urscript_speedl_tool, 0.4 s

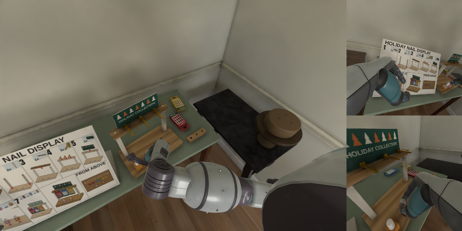R -106 634 320, -50 82 28, 53 4 85, 2, tips 22 42 153, 24 74 154, 9 55 79. L -500 548 13, 66 64 39, 50 0 -86, 15, tips 22 -33 153, 23 -84 155, 9 -54 93. Base. Camera 1511, 0 76 65, 100 0 0

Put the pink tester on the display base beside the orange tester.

speedl(in_tool([-0.004, -0.001, 0.008, 0.04, 0.01, 0.00]), a=5) # right
rq_move(255) # right
set_thumb([0.000, 0.000, 0.000]) # right
set_index([0.000, 0.000, 0.000]) # right
set_middle([0.000, 0.000, 0.000]) # right
speedl(in_tool([0.000, 0.000, 0.000, 0.00, 0.00, 0.00]), a=5) # left
rq_move(223) # left
set_thumb([0.000, 0.000, 0.000]) # left
set_index([0.000, 0.000, 0.000]) # left
set_middle([0.000, 0.000, 0.000]) # left
set_base([0.000, 0.000, 0.000])
